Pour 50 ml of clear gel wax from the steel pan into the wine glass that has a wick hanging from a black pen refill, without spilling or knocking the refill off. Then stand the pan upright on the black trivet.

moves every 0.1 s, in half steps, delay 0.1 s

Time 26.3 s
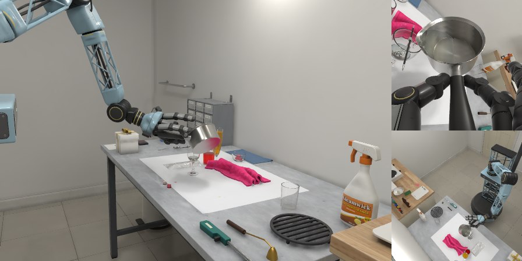C511 R488567562593538500529429436018t500478675i530595676m500519677r470594676e390433534

hold
R498496500500500496500
hold
hold
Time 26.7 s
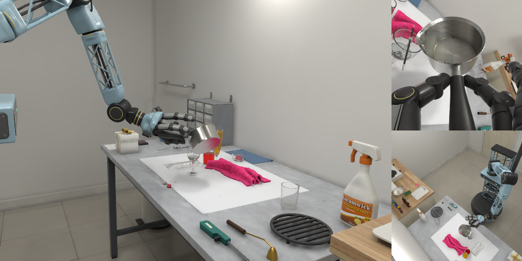C511 R487567563593538500529429436018t500478675i530595676m500519677r470594676e389433534

hold
hold
hold
R500498500500500498500
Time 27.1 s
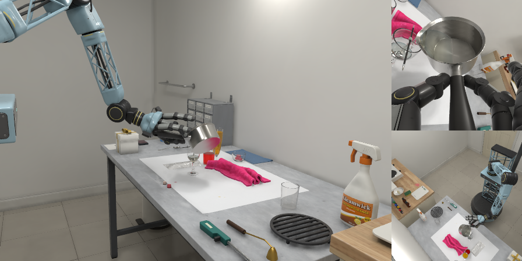C511 R487567563593538500529429436018t500478675i530595676m500519677r470594676e389433534

hold
R500496500500500496500
R498496500
R498496500500500496500
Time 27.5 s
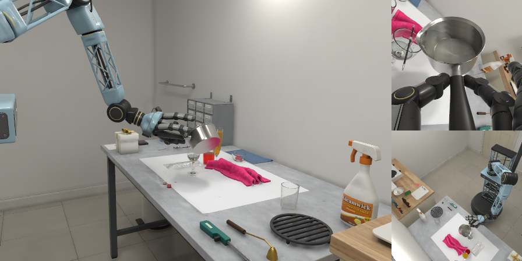C511 R488567563593537500529428437018t500478675i530595676m500519677r470594676e389434534

hold
hold
R500498500500500498500
hold
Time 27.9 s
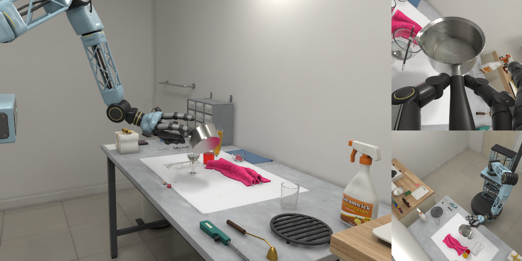C511 R487567563593537499528428437018t500478675i530595676m500519677r470594676e389434534

hold
hold
R498496500500500496500
hold
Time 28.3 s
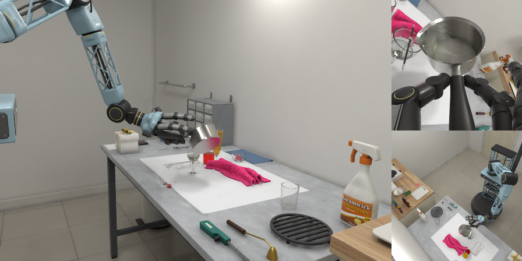C511 R487567563593537499528427437018t500478675i530595676m500519677r470594676e389434534

hold
hold
hold
hold
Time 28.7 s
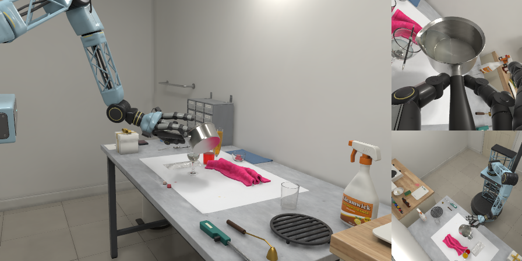C511 R487567563593537499528427438018t500478675i530595676m500519677r470594676e389434535

hold
hold
hold
hold
